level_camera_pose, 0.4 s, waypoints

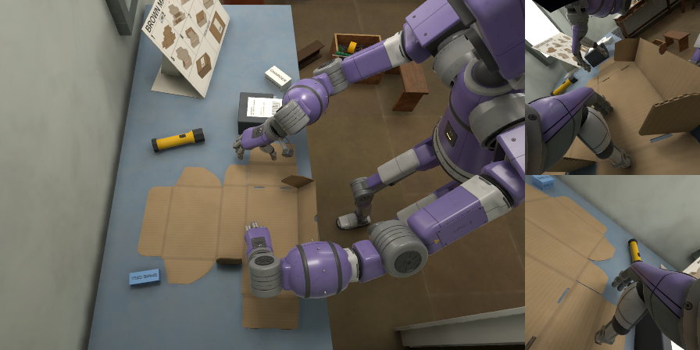R 16 896 526, 12 99 5, -99 11 13, 85, tips 15 -4 124, 21 97 126, 4 96 125, -12 98 122. L 30 931 250, -1 100 1, 15 2 -99, 85, tips 17 3 124, 21 -97 125, 4 -97 125, -12 -97 122. Base. Camera 948, 3 89 46, 100 -4 0
R504724382512599505401511513085t500500500i500500500m500500500r500500500 L508733312499600501515502401085t500500500i500500500m500500500r500500500 B500500500

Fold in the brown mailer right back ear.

R503732381514599506402512518085i500499500 L508735312500600502516502401084t504498501m499499501
